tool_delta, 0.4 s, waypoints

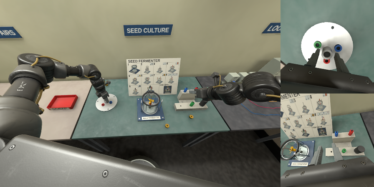R 339 440 391, -15 71 69, 98 0 21, 31. L -295 645 476, 0 100 0, 71 0 -70, 48. Base. Camera 685, 0 76 65, 100 0 0

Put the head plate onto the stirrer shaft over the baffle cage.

R500500500 L500500508500500499500 B500500500
